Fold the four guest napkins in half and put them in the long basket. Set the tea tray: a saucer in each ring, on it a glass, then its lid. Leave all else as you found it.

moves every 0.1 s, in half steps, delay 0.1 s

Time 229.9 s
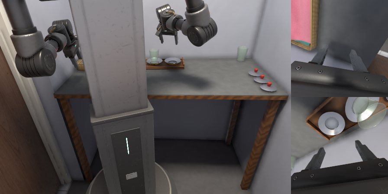C531 R537594559519588542410499543085e559557469 L402602510503594534492534406061e401564415

R619492503
R622492505
R622492505500502498500
R617494504
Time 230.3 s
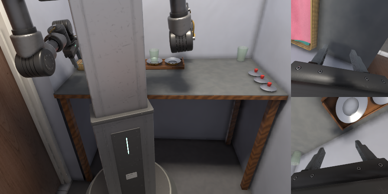C531 R560593560519588542410499543085e536563462 L402602510503594534492534406061e401564415

R617492504
R615492504
R618490506
R618490506
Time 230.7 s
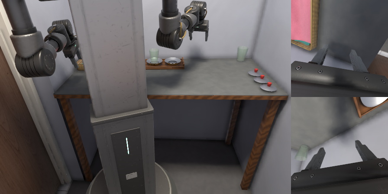C531 R585591560520588542410500543085e526562479 L402602510503594534491534406061e401564415

R618490506
R615490504
R615490504
R617490504
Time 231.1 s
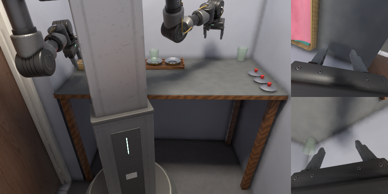C531 R605590561520588542410500543085e532559490 L402602510503594534491534406061e401564415

R619490503
R615490502
R615490502
R615490502
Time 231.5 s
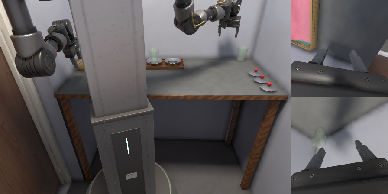C531 R628588561520588542410500543085e548552498 L402602510503594534492534406061e401564415

R608490499
R596490500
R574492501500500500500
R555494501
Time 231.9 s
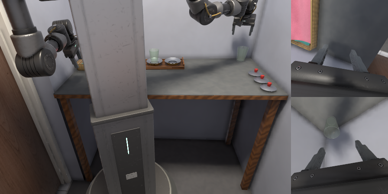C531 R648587562520588542410500543085e567542502 L402602510503594534491534406061e401564415

R529496500
hold
hold
hold
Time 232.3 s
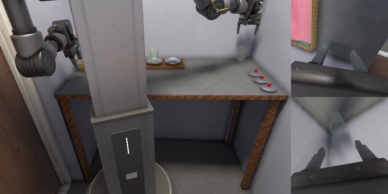C531 R654586562520588542410500543085e574537502 L402602510503594534492534406061e401564415

R500500500
hold
hold
R500504500 L500504500
R498516500e500518500 L500516500e500516500
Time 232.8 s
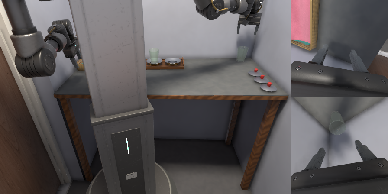C531 R654586562520588542410500543085e574537502 L402602510503594534491534406061e401564415

R498534500e500536500 L500536500e500534500
R498552500e500550498 L500552498e502548500
R500558500e502548498 L500558500e503548497
R502554500e502546500 L500554500e502546500
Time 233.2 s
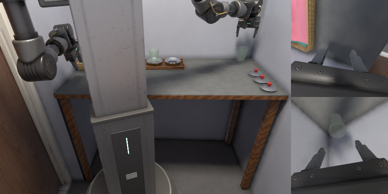C531 R653592562520588542410500543085e574542502 L402608510503594534492534406061e402569414

R502548500e500546500 L500548500e500546500
R500540500e500546502 L500540500e498548500
R498528500e498544502 L498528500e496544501
L498514500e497526503
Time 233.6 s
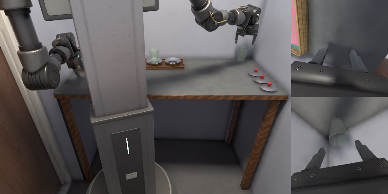C531 R654602562520588542410500543085e575551502 L402618510503594534492534406061e402578414

hold
hold
hold
hold
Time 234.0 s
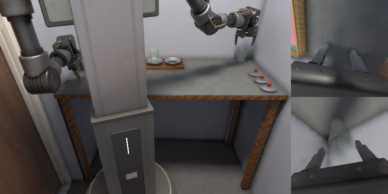C531 R653604562520588542410500543085e574554502 L402620510503594534491534406061e401581415

R503512503
R504524509500500500497
R507536515
R508540517
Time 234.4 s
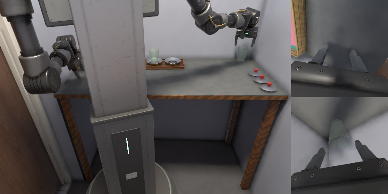C531 R654606563520588542410500543085e575553502 L402620510503594534492534406061e401581415

R510540516
R508538517
R507528513
R504520509
